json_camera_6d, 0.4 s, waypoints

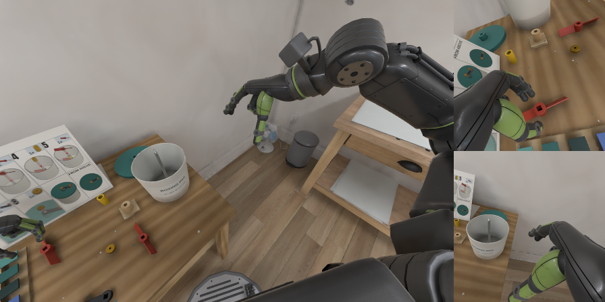R 37 -65 380, -38 71 59, -51 -69 51, 96, tips 15 -12 123, 24 105 124, 6 106 125, -10 40 66, -22 39 59. L -612 287 482, 20 84 51, -58 52 -63, 43, tips 15 -18 125, 24 -76 125, 6 -76 125, -10 -40 66, -21 -39 60. Base. Camera 622, 0 -70 -71
{"right": {"position": [0.037, -0.065, 0.380], "rotation": [-0.771, 0.107, -0.627, -0.511, -0.693, 0.509], "gripper": 0.096, "thumb": [0.015, -0.012, 0.123], "index": [0.024, 0.105, 0.124], "middle": [0.006, 0.106, 0.125], "ring": [-0.010, 0.040, 0.066], "little": [-0.022, 0.039, 0.059]}, "left": {"position": [-0.612, 0.287, 0.482], "rotation": [0.790, 0.173, -0.589, -0.581, 0.520, -0.626], "gripper": 0.043, "thumb": [0.015, -0.018, 0.125], "index": [0.024, -0.076, 0.125], "middle": [0.006, -0.076, 0.125], "ring": [-0.010, -0.040, 0.066], "little": [-0.021, -0.039, 0.060]}, "base": [0.000, 0.000, 0.000]}

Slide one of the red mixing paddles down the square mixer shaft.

{"right": {"position": [0.037, -0.065, 0.380], "rotation": [-0.771, 0.107, -0.628, -0.510, -0.693, 0.509], "gripper": 0.096, "thumb": [0.015, -0.012, 0.123], "index": [0.023, 0.106, 0.124], "middle": [0.006, 0.106, 0.125], "ring": [-0.010, 0.040, 0.067], "little": [-0.022, 0.039, 0.059]}, "left": {"position": [-0.598, 0.312, 0.513], "rotation": [0.788, 0.182, -0.588, -0.586, 0.513, -0.627], "gripper": 0.043, "thumb": [0.015, -0.019, 0.125], "index": [0.023, -0.076, 0.125], "middle": [0.006, -0.075, 0.125], "ring": [-0.010, -0.040, 0.065], "little": [-0.021, -0.039, 0.059]}, "base": [0.000, 0.000, 0.000]}
